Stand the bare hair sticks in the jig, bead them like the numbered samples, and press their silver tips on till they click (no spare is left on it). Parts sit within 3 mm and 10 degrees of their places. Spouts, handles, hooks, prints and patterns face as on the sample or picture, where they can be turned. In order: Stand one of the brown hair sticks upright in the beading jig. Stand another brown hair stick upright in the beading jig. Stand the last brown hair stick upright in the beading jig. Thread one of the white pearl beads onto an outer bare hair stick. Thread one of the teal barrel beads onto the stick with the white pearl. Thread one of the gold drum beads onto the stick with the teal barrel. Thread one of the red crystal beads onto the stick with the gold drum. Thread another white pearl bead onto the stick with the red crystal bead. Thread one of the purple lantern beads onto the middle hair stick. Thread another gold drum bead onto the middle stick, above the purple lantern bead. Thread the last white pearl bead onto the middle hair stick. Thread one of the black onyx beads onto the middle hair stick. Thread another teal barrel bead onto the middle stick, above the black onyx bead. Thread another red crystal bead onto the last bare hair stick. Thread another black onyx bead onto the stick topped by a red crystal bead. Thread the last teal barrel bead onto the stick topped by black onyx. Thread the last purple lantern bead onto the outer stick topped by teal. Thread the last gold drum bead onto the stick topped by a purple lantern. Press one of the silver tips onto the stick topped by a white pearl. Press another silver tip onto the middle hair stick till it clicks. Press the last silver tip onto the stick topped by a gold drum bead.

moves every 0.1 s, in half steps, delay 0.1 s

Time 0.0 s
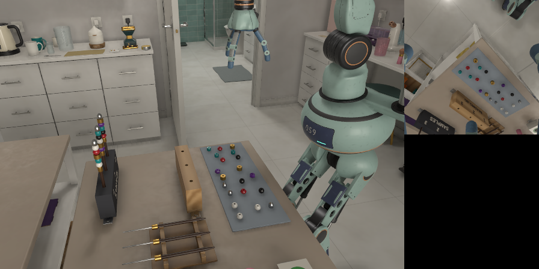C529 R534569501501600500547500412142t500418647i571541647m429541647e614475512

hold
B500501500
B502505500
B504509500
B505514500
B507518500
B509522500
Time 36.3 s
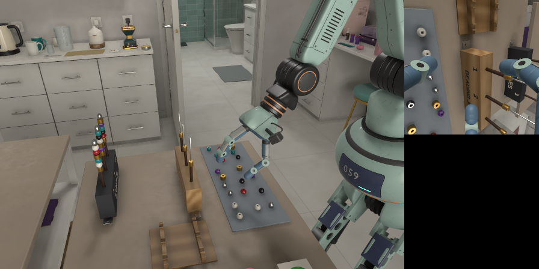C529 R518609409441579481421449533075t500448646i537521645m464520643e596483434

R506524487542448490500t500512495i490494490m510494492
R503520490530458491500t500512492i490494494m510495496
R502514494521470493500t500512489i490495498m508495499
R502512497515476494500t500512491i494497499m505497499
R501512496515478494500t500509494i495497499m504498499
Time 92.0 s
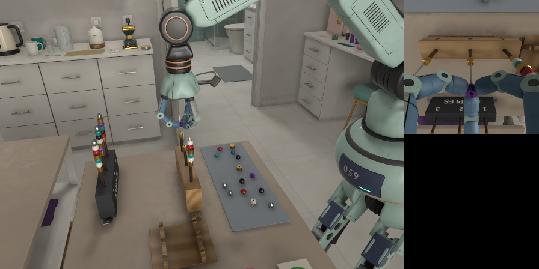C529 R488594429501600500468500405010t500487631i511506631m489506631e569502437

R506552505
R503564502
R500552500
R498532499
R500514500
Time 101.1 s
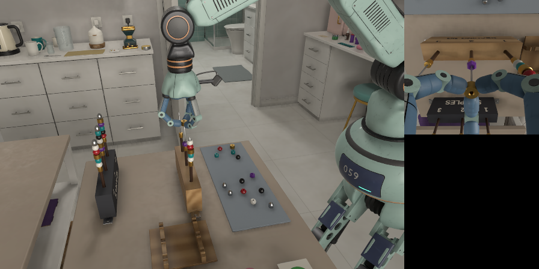C529 R488594429501600500467500406012t500486631i512506632m489506631e569501437

Ri493496495
R500500500
R500502500
R500514500
R501526498
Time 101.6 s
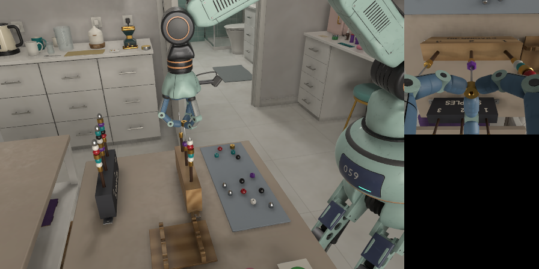C529 R488594429501600500467500406012t500486631i512506632m489506631e569501437

R501540498
R500550500
R499540502
R500526500
hold
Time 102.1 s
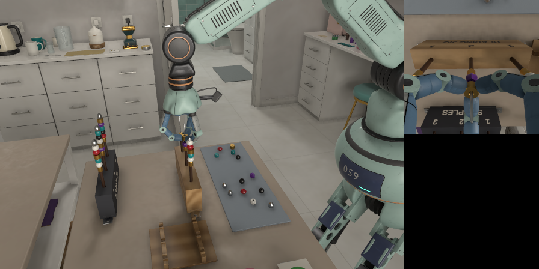C529 R488604429501600500467500406012t500486631i512506632m489506631e566504437

hold
hold
R500502500t500502499i497498498m503498499
Rt500500501i499500500m501500500
R500502500t500498500i502501500m498501500
R499502502t500496500i503502500m496502500
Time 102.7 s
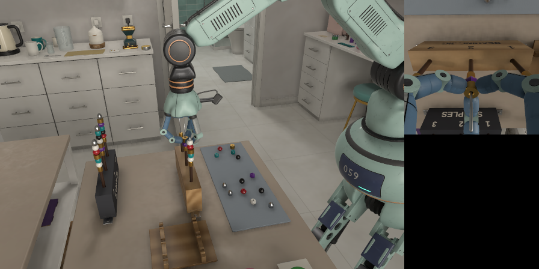C529 R489606429501600500467500406013t500485632i513507632m488506632e566504437

R499500502t500495499i504502499m496502499
R500494500t500497500m496502500
R501482498t500498500i503502500m497502500
R500468500i502501501m498502501
R500442500t500499501i501501501
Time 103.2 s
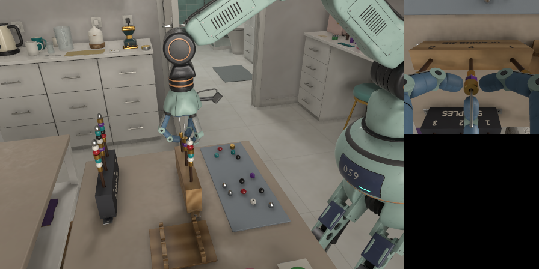C529 R488604429501600500467500406023t500480632i517509632m483509632e566504437

R504420498
R519424492500498500500
R538444484
R561478472500498500500
R582508461500496500500
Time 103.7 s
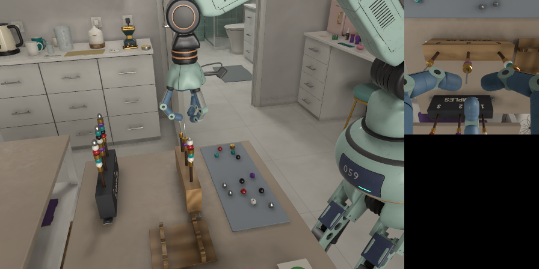C529 R493587427500600500467500405026t500479633i518510632m482510632e574496437

R590544457500494500500
R588574457500494500500
R576594463498494499500
R570608466498494499500
R565612470500494500500
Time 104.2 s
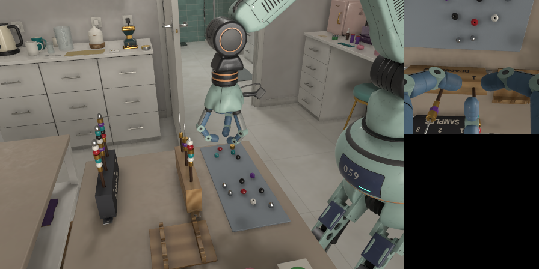C529 R515601416500600500472500404026t500479633i518510632m482510632e586489433

R561610472500496500500
R554608474
R542598480498498499500
R524572489
R509544495
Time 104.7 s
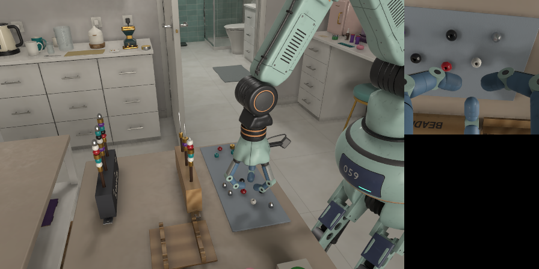C529 R531631409500600500475500403026t500479633i518510632m482510632e578496426

R503520500
hold
R500500500
hold
R500502500
R500510500
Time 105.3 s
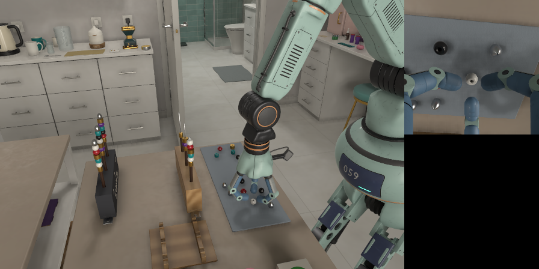C529 R532637408500600500476500403026t500479633i518510632m482510632e575499424

R500520500503500500500
R500524500
R500522500500500500500
R500512500
R500506500
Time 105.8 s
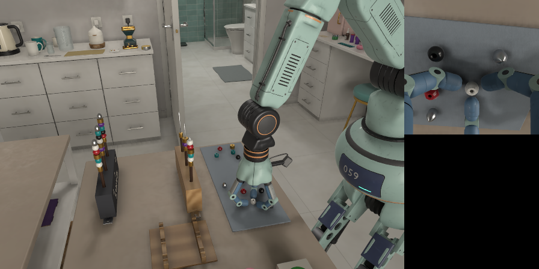C529 R532642409500600501476501403026t500479633i518510632m482510632e572503423

hold
Rm499500500
hold
hold
Rt500505500i496498500m504498500
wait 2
Rt500503500i496498500m504498500
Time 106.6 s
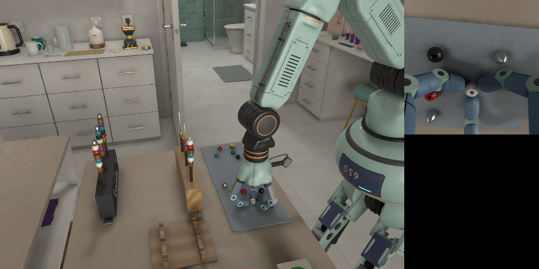C529 R532642409500600500476501403018t500483632i515509632m485509632e572503423

Rt500503501m504498501
Rt500503501i496498501
Rt500499500i501500500m504498500
Rt500501499i498499499m502499499
Rt500503497i495497496m504497496
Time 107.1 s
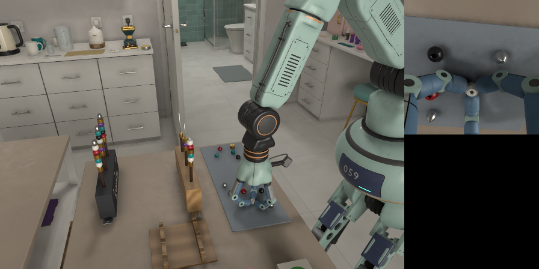C529 R532642408500600500476500403013t500485633i513507633m489507633e572503423

Rt500506497i492496495m506496495
R502498501t500505497
R500488500
R496470502i494496496m506497496
R488450506
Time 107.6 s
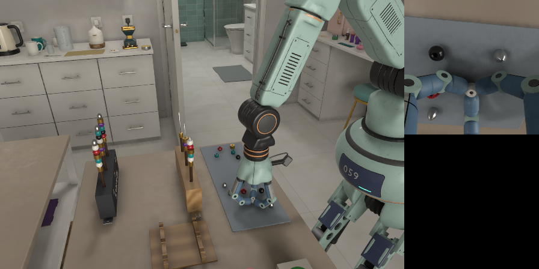C529 R532640409500600500476501403010t500487632i511507631m489506631e572502423

R476430511
R461414517500502500500
R450404524500504500500
R445396528500506500500
R442394528501506498500
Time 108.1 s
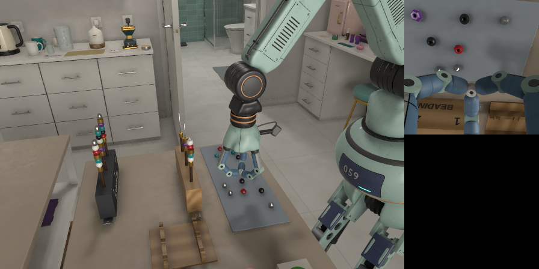C529 R523618413500600500474500404010t500487632i511507631m489506631e580494429

R439398528501506498500
R428406532500508500500
R418418539500506500500
R412438543500504500500
R414462541
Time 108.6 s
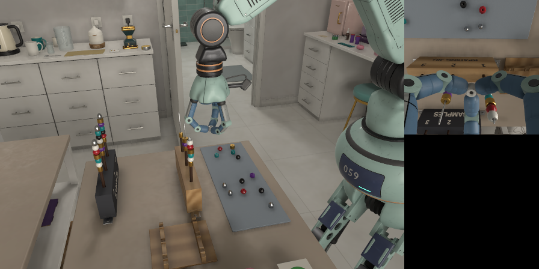C529 R503592423501600500468500405010t500487632i511507631m489506631e581491435

R424480534
R449494523
R473500512
R491500505
R499500502i494495496
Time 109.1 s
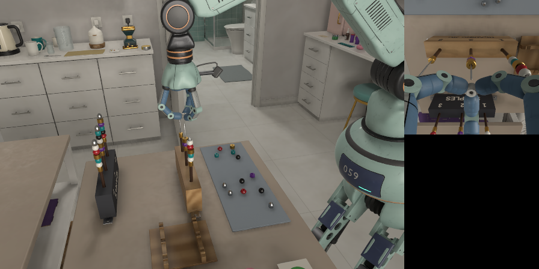C529 R488588429501600500467500405010t500487632i511507631m489506631e571499437

hold
hold
R501502498
R500504497
R500508497
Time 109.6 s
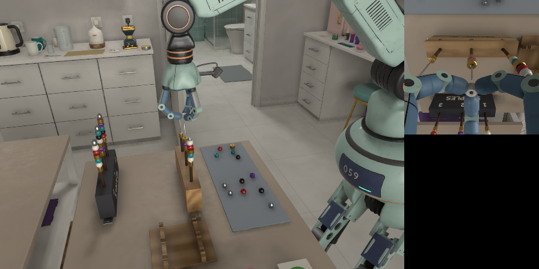C529 R489588429500600500467500405010t500487632i511506631m489506631e571499438

R500510500
R500510500
R500510500
R500510500
R500510500
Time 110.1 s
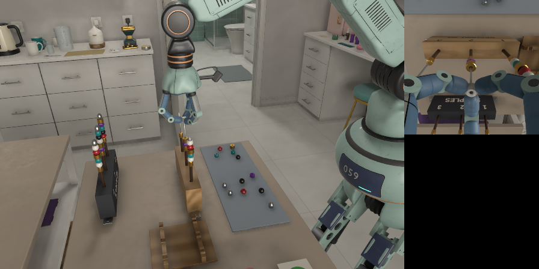C529 R489591429501600500467500405010t500486632i511506631m489506631e570500437

R500512500
R500512500
R500508500
hold
hold
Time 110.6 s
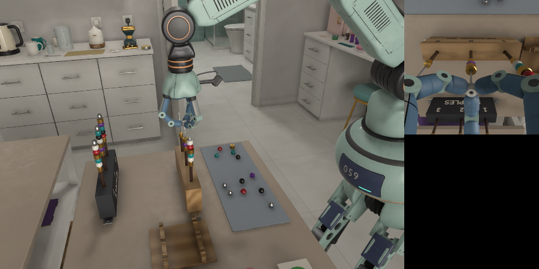C529 R489594429501600500467500405010t500487632i511506631m489506631e570501437

hold
R499510502
R499522502
R500532500
R502536501
R500530500
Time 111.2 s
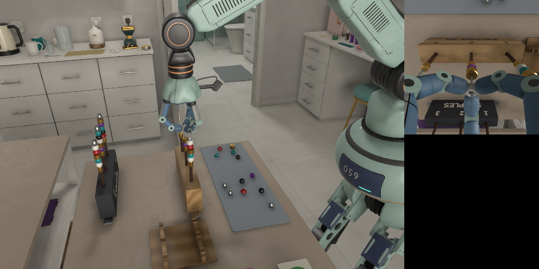C529 R488598429501600500467500405010t500487632i511506631m489506631e568502437

R500518500
R500508500
hold
hold
R500500500t500503498i495496497m504498498
R500502500t500501499i498499499m502499499
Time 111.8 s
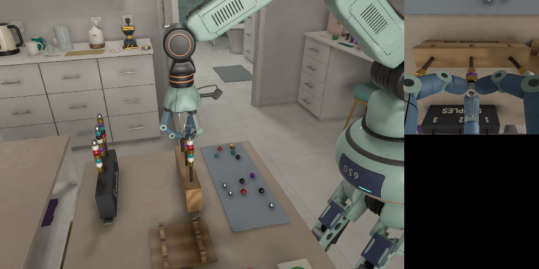C529 R489602429501600500467500405010t500487632i511506632m489506631e567503437

Rt500499500i501501500m499501500
R500502500t500497500i503502500m497502500
R500500500t500495500i504502500m496503500
R500494500t500494500i506503500m494503500
R500482500i504502500
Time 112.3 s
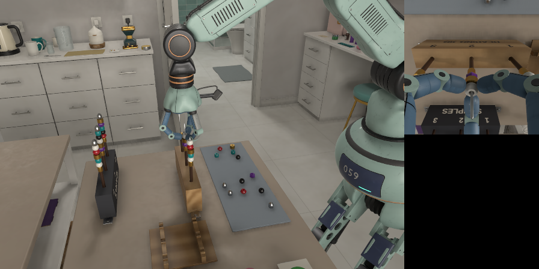C529 R489603429501600500467500405017t500483632i514508632m487508632e567503437

R500470500
R500450500t500500501i501501501m499501501
R503434500501500498500m499501501
R513436500501498498500
R527456501500492500500
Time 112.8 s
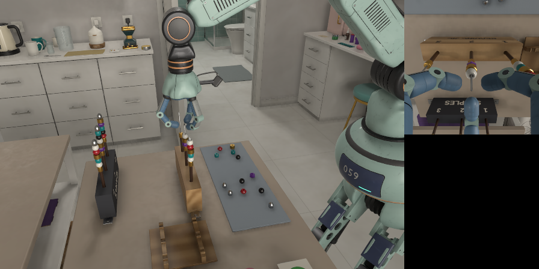C529 R489592429501600500467500405026t500479633i518510633m482510633e570500437

R546492503500488500500
R562526503500484500500
R570560502500476500500
R572586503501468498500
R572600503501464498500
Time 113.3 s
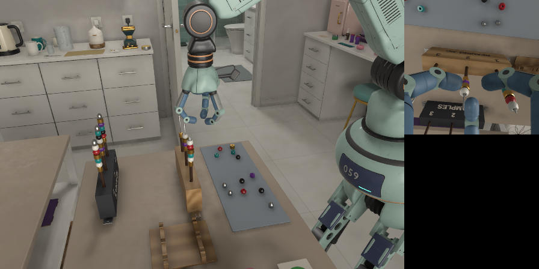C529 R502593430500600500481500402026t500479633i518511633m482511633e580492438

R570602502500464500500
R570600502500466500500
R567600502501470498500
R556596504501480498500
R543588504500488500500
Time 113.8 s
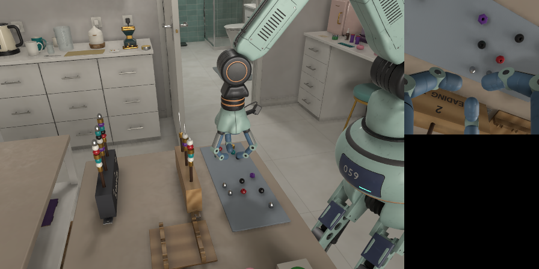C529 R522621431501600501513501401026t500479633i518511633m482511633e579493436

R526564503
R510540500
R503518500
hold
R500500500
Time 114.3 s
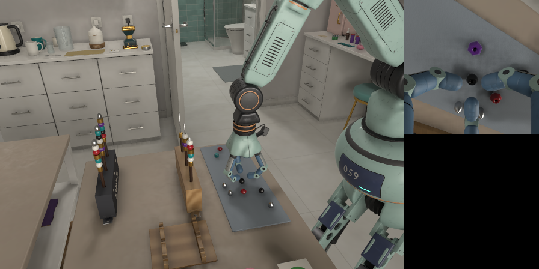C529 R528636431501600501519501402026t500479633i518511633m482511633e572499435

hold
R500502500
R500514497498500499500
R500524497
R498526499
R498522499
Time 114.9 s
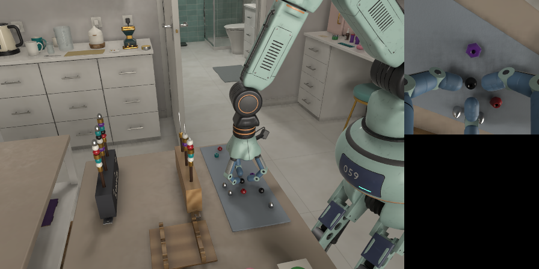C529 R528639431501600500519500402026t500479633i518511633m482511633e570501434

R500514500
hold
hold
Rt500505500i496497500m504497500
hold
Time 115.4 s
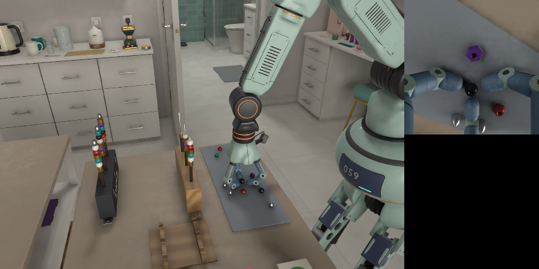C529 R528642431501600500519500402026t500480633i518511632m482511632e569502434

R500504500i496497500m504498500
Rt500503500i496498500m504498500
Rt500503500i496498500m504498500
Rt500503500i496498500
Rt500499500i499500500m501500500
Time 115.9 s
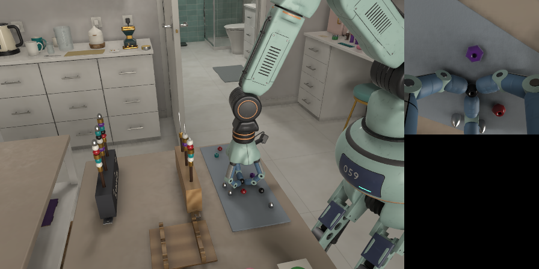C529 R528642431501600500519500402013t500486632i512507632m488507632e568502434

Rt500501499i497498498m503498498
Rt500503498i494497496m506497496
Rt500505497i493496495m507496495
R500498500
R500486500m506497496
R496464499
R487440500500504500500
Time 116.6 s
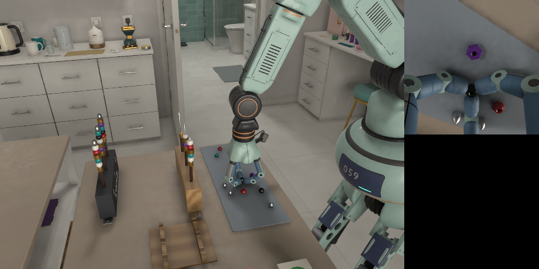C529 R528640431501600500519500402011t500487631i511506631m489506631e569502434

R472418500500512500500
R457400499500524500500
R446386498500534500500
R442382499500542500500
R436384500500546500500
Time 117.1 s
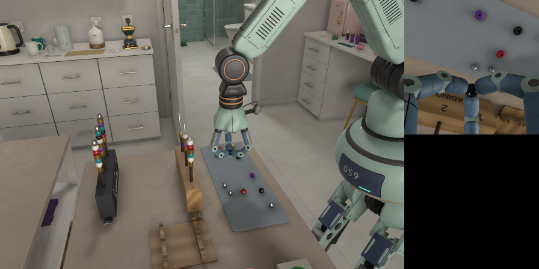C529 R517614430501600500498500400011t500487631i511506631m489506631e580492436

R427390498498542499500
R416408497498534499500
R407436498500520500500
R416462497500510500500
R437484499
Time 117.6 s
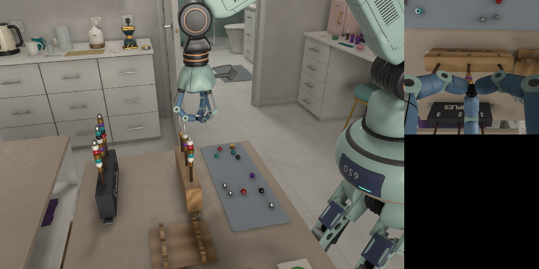C529 R495589430501600500468500405011t500487631i511506631m489506631e577494438

R464498500
R486502499
hold
hold
hold
R500502500502500501500
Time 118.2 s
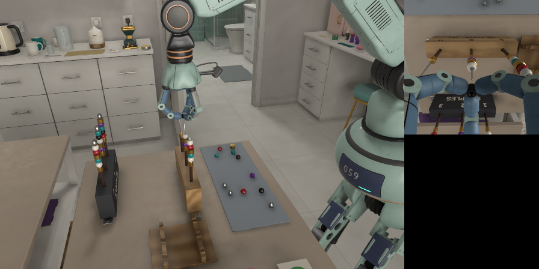C529 R489588430501600499467500406011t500487631i511506631m489506631e571499438

R501504498
R500506497
R498508499
R500510500
R500512500
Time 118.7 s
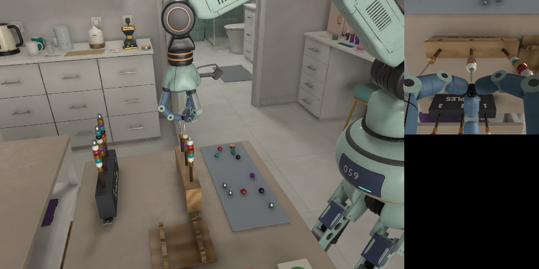C529 R489589429500600500467500406011t500487631i511506631m489506631e571500437

R500510500
R500510500
R500510500
R500510500
R500512500
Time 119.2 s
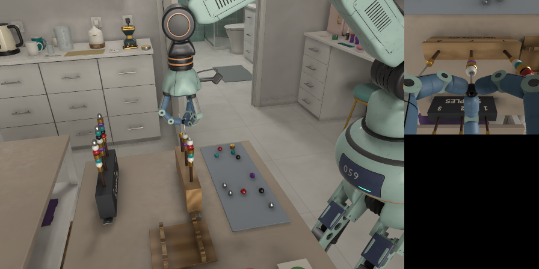C529 R489592429500600500467500406011t500487631i511506631m489506631e570500437

R500512500
R500512500
R500510500
R500510500
R500510500
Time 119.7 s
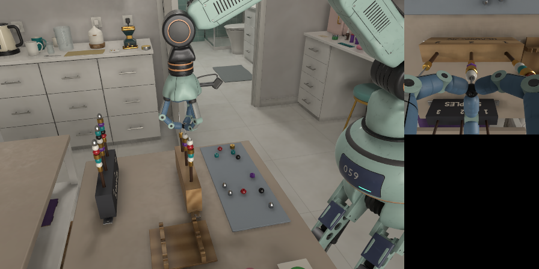C529 R489595429500600500467500406011t500487631i511506631m489506631e569501437

R500512500i494495496m505497497
R500512500
R500510500
R500510500
hold
